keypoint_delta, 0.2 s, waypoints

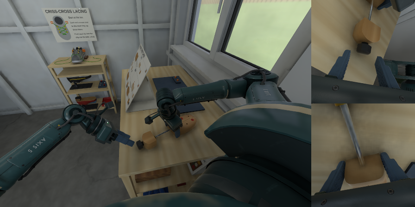R 78 452 364, 22 97 14, -52 0 86, 69. L -107 411 278, 73 68 2, 45 -46 -76, 50. Base. Head -39 39. Camera 1230, 0 63 78, 100 0 0

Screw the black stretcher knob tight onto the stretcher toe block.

R500503501494500507504500490 L507506500500500500500500500 B500500500
